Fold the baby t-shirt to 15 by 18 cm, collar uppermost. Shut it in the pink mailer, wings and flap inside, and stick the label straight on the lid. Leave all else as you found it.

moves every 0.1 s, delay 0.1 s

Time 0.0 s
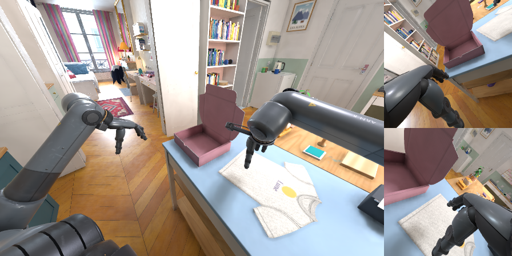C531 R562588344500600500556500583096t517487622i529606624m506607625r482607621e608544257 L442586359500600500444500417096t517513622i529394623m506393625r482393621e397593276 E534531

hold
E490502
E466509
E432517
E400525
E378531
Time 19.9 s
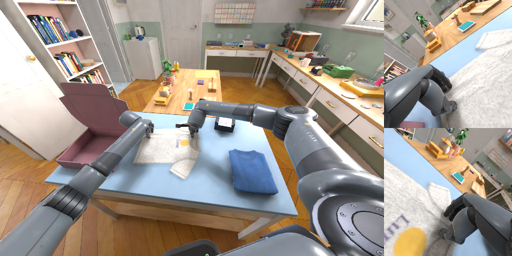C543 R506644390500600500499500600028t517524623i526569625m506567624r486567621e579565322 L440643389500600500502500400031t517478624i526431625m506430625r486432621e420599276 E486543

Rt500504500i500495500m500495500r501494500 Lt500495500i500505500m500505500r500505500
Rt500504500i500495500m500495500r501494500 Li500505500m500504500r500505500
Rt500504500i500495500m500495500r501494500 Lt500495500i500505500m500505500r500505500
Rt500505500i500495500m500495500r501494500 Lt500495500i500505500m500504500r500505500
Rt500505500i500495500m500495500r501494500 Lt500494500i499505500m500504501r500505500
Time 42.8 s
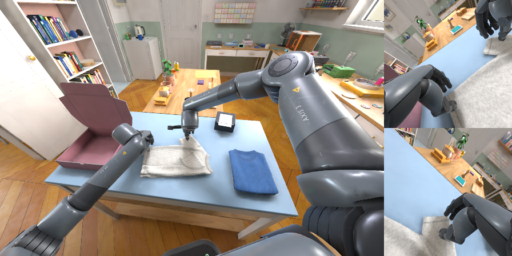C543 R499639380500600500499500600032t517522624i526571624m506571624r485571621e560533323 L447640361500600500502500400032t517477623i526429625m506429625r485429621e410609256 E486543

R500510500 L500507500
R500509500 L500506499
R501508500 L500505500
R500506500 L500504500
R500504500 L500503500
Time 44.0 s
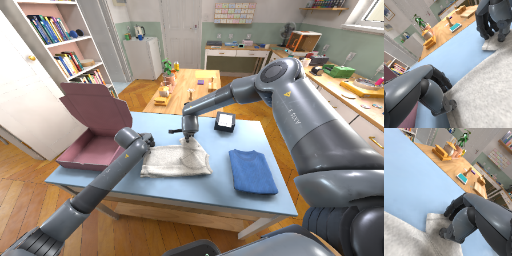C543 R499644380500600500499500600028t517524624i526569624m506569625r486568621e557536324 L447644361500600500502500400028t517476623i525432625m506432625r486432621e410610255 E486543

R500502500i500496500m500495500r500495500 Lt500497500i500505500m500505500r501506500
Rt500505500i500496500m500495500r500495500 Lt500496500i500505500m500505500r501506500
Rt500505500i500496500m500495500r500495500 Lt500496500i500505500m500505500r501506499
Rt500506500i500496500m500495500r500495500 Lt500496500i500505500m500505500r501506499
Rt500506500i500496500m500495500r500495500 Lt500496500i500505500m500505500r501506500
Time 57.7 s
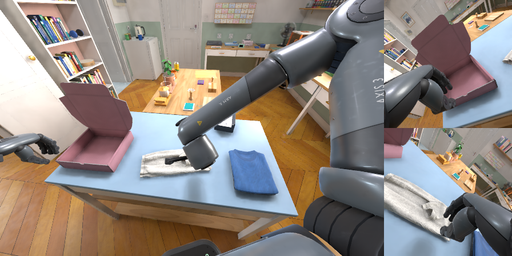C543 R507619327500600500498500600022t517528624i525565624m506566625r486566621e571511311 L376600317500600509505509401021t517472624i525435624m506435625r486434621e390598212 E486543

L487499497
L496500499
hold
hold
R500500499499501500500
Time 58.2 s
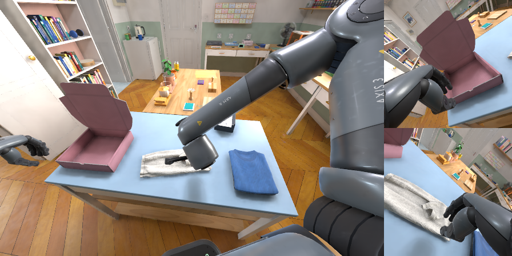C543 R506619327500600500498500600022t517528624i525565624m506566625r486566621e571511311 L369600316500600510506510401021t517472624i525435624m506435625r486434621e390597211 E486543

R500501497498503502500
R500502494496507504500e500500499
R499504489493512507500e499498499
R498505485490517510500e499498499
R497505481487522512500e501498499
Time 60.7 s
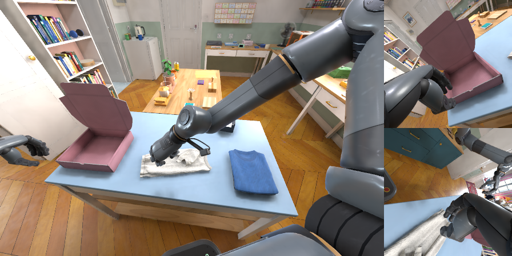C543 R481609322493594532408507460022t517528624i525565624m506566625r486566621e573505307 L369600316500600510506510401021t517472624i525435624m506435625r486434621e390597211 E486543

R499497510492519503500
R499498506495512502500
hold
R500500501
R500500500
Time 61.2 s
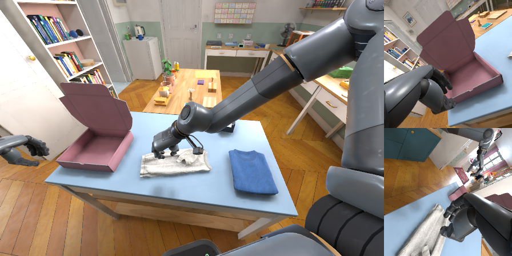C543 R481608326497597523401500484022t517528624i525565624m506566625r486566621e573505306 L369600316500600510506510401021t517472624i525435624m506435625r486434621e390597211 E486543

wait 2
R499500500
R495500501501500501500
R488499504502500503500
R479499506504499505500
R472498509506499506500
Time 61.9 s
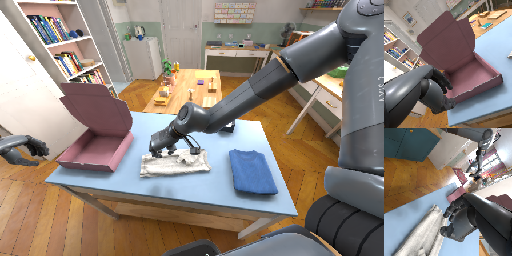C543 R477607327494597525401498484022t517528624i525565624m506566625r486566621e572506308 L369600316500600510506510401021t517472624i525435624m506435625r486434621e390597211 E486543

R466498511506499507500e492521516
R462497511507500508500e492528519
R462498513507502507500e491533521
R463498514506504506500e491538521
R466500514505505505500e492544520
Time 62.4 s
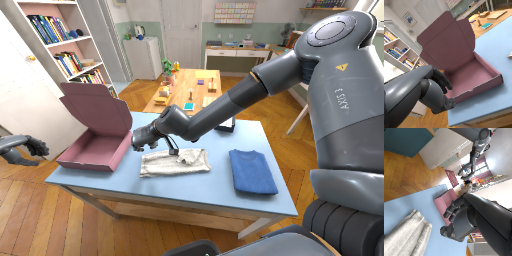C543 R457606334483592536402488484022t517528624i525565624m506566625r486566621e567518317 L369600316499600510506510401021t517472624i525435624m506435625r486434621e390597211 E486543

R471501514503506503500e494550518
R478504513500507500500e495552515
R486508510496506497500e496554511
R493511507493505495500e497553507
R499514504490503493500e498551503 Le500500499
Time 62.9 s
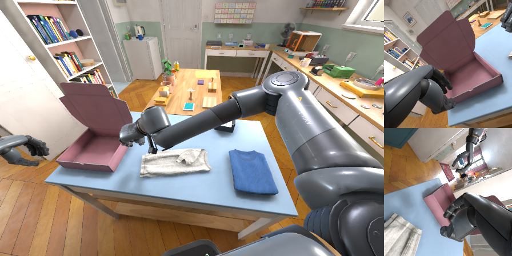C543 R445609341488592536401489496022t517528624i525565624m506566625r486566621e563543325 L369600316500600510506510401021t517472624i525435624m506435625r486434621e390597211 E486543

R504515500488500493500e500549499
R508515496487498494500e502545496
R510513494487496495500e501540494
R510511493487495496500e501534493
R510509493488495498500e501528493
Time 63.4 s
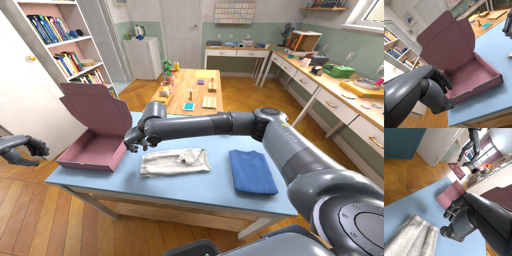C543 R449617339499599513400500494022t517528624i525565624m506566625r486566621e562569324 L369600316500600510506510401021t517472624i525435624m506435625r486434621e390597211 E486543

R508506494491496499500e502521494
R506504495494497499500e501514496
R503502497496498500500e500507498
hold
hold
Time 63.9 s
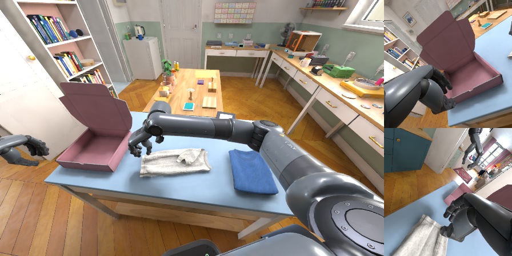C543 R453620336500600500401500488022t517528624i525565624m506566625r486566621e563578322 L369600316500600510506510401021t517472624i525435624m506435625r486434621e390597211 E486543

R500501500
R499506499t500494500i501506500m500506500r499506500
R498511498
R497515498
R496518497500499500500
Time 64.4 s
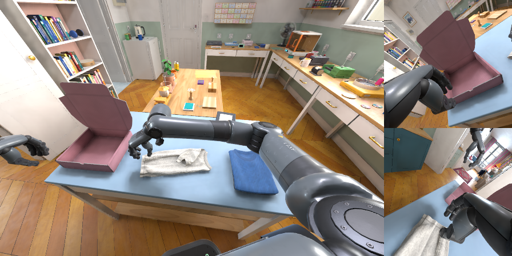C543 R452623335500600500401500488031t517523624i526571624m506571625r485571621e563580321 L369600316500600510506510401021t517472624i525435624m506435625r486434621e390597211 E486543

R497520497
R497520497500499500500
R498519498
R498518499
R499517500
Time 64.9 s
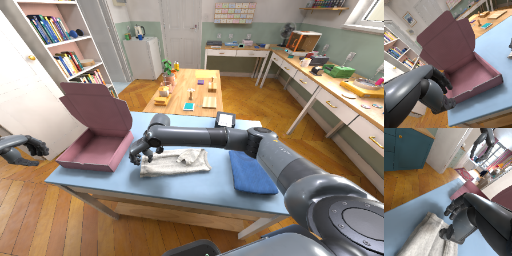C543 R450634334500600500401500487033t517522624i526571624m506572625r485572621e561584320 L369600316500600510506510401021t517472624i525435624m506435625r486434621e390597211 E486543

R500516500
R500514500
R500512500
R500510500
R501509500
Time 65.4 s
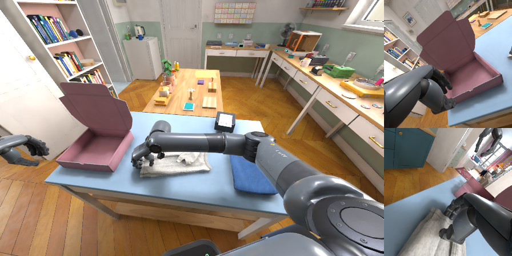C543 R450641334500600500401500487033t517522624i526571624m506572625r485572621e560588318 L369600316500600510506510401021t517472624i525435624m506435625r486434621e390597211 E486543

R500506500
R500504500
hold
hold
R500503500t500505500i500498500m500497500r500497500
Rt500507500i500496500m500495500r500495500
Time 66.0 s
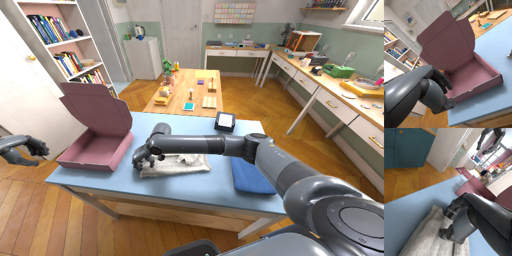C543 R450644334500600500401500487033t517522624i526571624m506572625r485572621e559589318 L369600316500600510506510401021t517472624i525435624m506435625r486434621e390597211 E486543

Rm500495500
Rt500507499i500496500m500495500r500495500
R500503500t500506499i500496500m500495500r500495500
Rt500506500i500496500m500495500r500495500
Ri500496500m500495500r500495500
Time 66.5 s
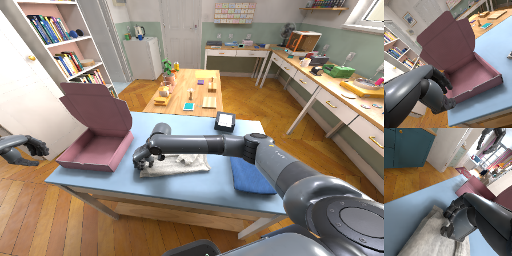C543 R450644334500600500401500487020t516529624i525566624m506564625r486564621e559589318 L369600316500600510506510401021t517472624i525435624m506435625r486434621e390597211 E486543

Rt501505500i500496500m500495500r500495500
Rt501507499i500496500m500495500r500495500
Rt501507499i500495500m500495500r500495500
Rt500507499i500495500m500495500r500495500
Ri500495500m500494500r500495500
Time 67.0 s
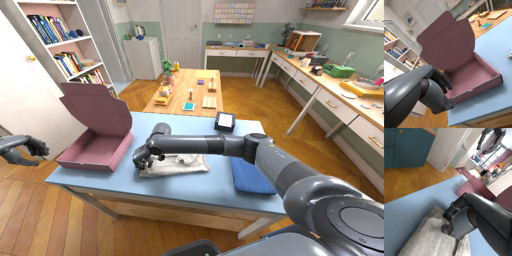C543 R450644334500600500401500486009t516533624i525560625m506557625r487557621e559589318 L369600316500600510506510401021t517472624i525435624m506435625r486434621e390597211 E486543

Rt500501500i499495500m500494500r500495500
Ri499494500m500494500r500495500
Ri499494500m500494499r500494500
Ri499493499
Rt501504499m500497499
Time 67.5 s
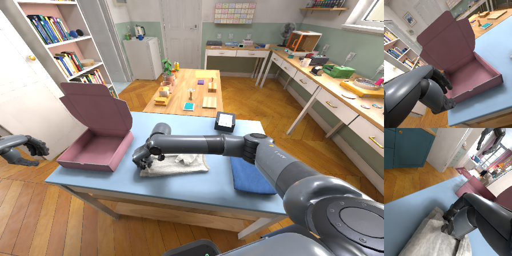C543 R450644334500600500401500486004t516532624i524554626m506551626r487549621e559589318 L369600316500599510506510401021t517472624i525435624m506435625r486434621e390597211 E486543

Rt503521493i499489495m500493496
Rt505536485i498481491m500489494
Rt508546475i498475486m500485491
hold
hold
Rt508544476i498475487
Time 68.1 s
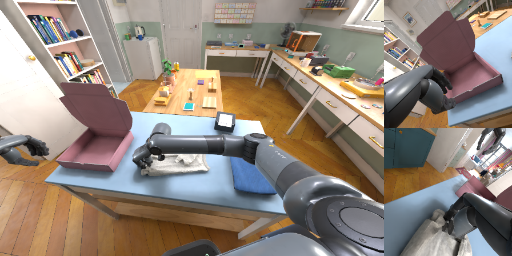C543 R450644334500600500401500486000t515535624i524552625m506551626r487547621e559589318 L369600316500599510506510401021t517472624i525435624m506435625r486434621e390597211 E486543

Rm500484491
hold
Ri498474487
R501502500
R501497500500500501500i498474486
R502493501t509545475
R502490501500500502500
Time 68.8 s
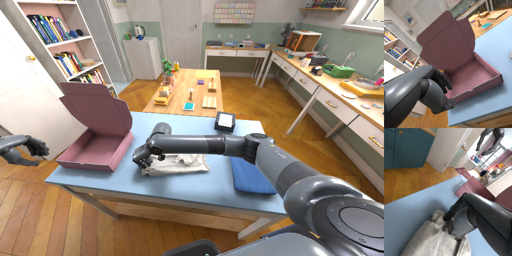C543 R450643334499600500401499487000t514535624i524550625m506551626r487547621e560589317 L369600316500600510506510401021t517472624i525435624m506435625r486434621e390597211 E486543

R502489500500500502500
R503489500499500502500
R504488500499500503500
R505488501500500503500
R506488501500500503500
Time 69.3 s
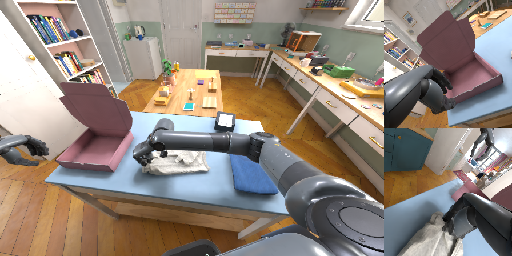C543 R452637334495600499401495487000t514535624i524550625m506551626r487547621e563588318 L369600316500600510506510401021t517472624i525435624m506435625r486434621e390597211 E486543

R507487501499500503500
R508486501499500503500
R509487501499500503500
R511486501499500503500
R513487502500501503500
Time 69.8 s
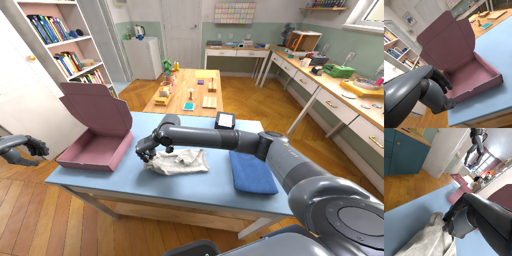C543 R456630334489599498402489487000t514535624i524550625m506551626r487547621e569586317 L369600316500600510506510401021t517472624i525435624m506435625r486434621e390597211 E486543

R514487502500501504500m500483490
R516487502499500504500
R517487503499500504500
R519489503499500504500
R520489503499500504500
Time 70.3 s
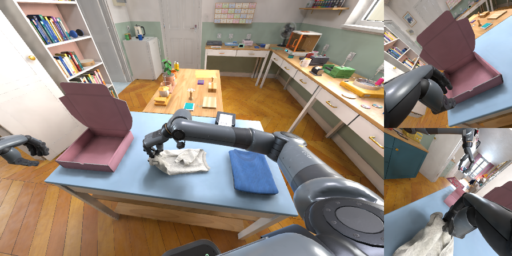C543 R464622336481598498402481488000t514536624i524550625m506551626r487547621e579585315 L369600316500600510506510401021t517472624i525435624m506435625r486434621e390597211 E486543

R522490503499500504500e523492493
R523491503500500504500
R524493503500501504500
R524494503499501504500
R525496504499500504500
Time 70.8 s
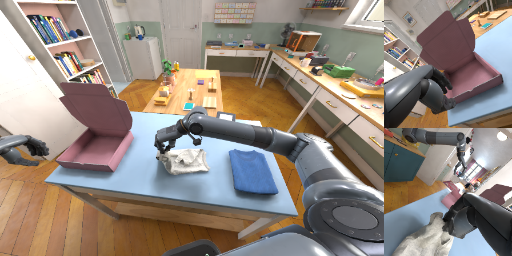C543 R475618337474597498404474489000t514536624i524550625m506552626r487547621e592582311 L369600316500600510506510401021t517472624i525435624m506435625r486434621e390597211 E486543

R525497504499500504500
R525498504499500504500
R525499504499500504500
R525501504499500504500
R525503504499501504500
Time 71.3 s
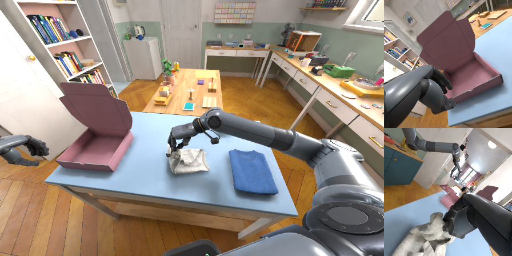C543 R489616339466594496407466490000t514536624i524550625m506552626r487547621e603581303 L369600316500600510506510401021t517472624i525435624m506435625r486434621e390597211 E486543

R524504504500501504500
R522505503500500504500
R521506503499500504500
R520508503499500504500
R519509503499500504500e509500488
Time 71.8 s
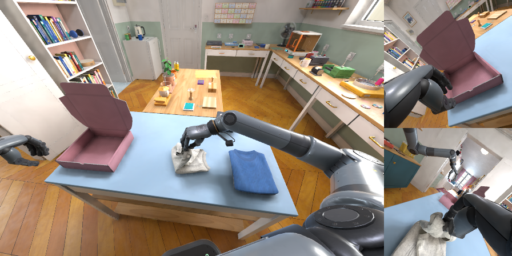C543 R501619341458591496410458491000t513536623i524550625m506552626r487547621e611581294 L369600316500600510506510401021t517472624i525435624m506435625r486434621e390597211 E486543

R518509503500500504500e507501489
R516509503500501503500
R513509502499501503500
R512510502499500503500
R511511501500500504500
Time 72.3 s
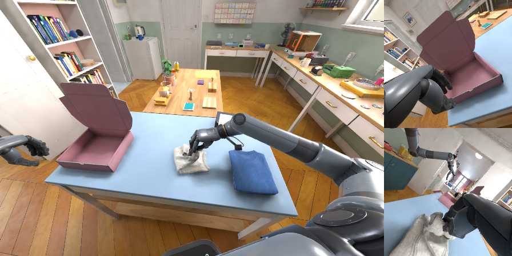C543 R509623342453588496412453492000t513536623i524550625m506552626r487547621e615583288 L369600316500600510506510401021t517472624i525435624m506435625r486434621e390597211 E486543

R509511501500500504500
R508510501499500503500
R507510501500500502500
R505510501500500502500
R504509501499500503500
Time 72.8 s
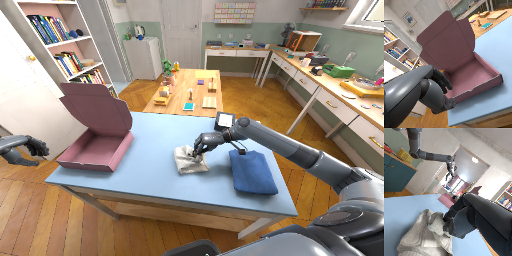C543 R514629343447585496416447492000t513536623i524550625m506552626r487547621e615588284 L369600316500600510506510401021t517472624i525435624m506435625r486434621e390597211 E486543

R504509500500501503500
R503508500500501502500
R502507500500500502500
R501507500500500502500
R500507500
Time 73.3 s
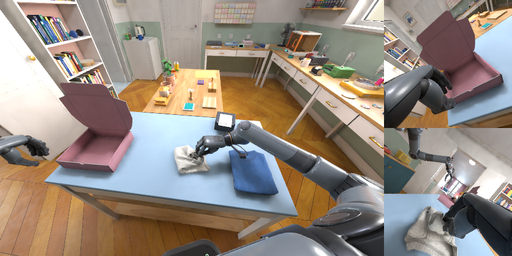C543 R516634343443582495418443493000t513536623i524550625m506552626r487547621e614592281 L369600316500600510506510401021t517472624i525435624m506435625r486434621e390597211 E486543

R500504500500500501500
hold
R500499500
hold
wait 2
R500499500500500497500t509539479i498479489m500485491r500502500
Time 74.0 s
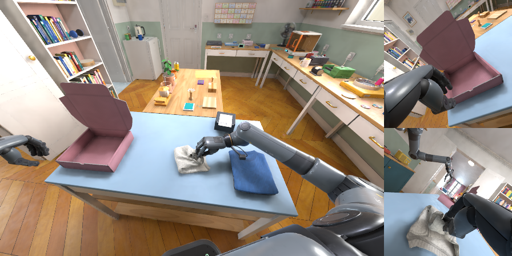C543 R516635343442581496419442494000t513536623i524550625m506552626r487547621e613593281 L369600316500600510506510401021t517472624i525435624m506435625r486434621e390597211 E486543

R501499500500500494500t506521492i500495497m500497496r499508500
R501498500501500492500t504498499i501513501m500513500r498518500
R501498499501500490500t504489501i502517501m500514500r499515500e506481509
R501498499501500488500t503486501i502518500m500515499r499509499
R501498499501500488500i501511499m500508499r499507500
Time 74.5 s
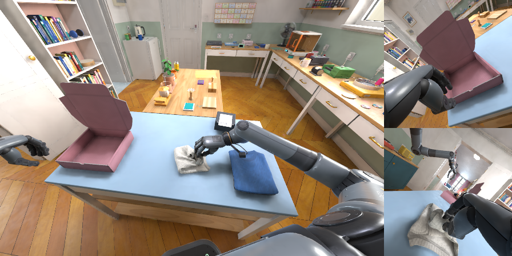C543 R516634343452588496413452493009t516535623i525560625m506562626r486562621e615587284 L369600316500600510506510401021t517472624i525435624m506435625r486434621e390597211 E486543

R501498499501500487500t500496500i500503499m500503499
R501498500501500486500
R501499500501500486500i500498500m500499500r500501500
R501500499501500486500
R501500499501500487500
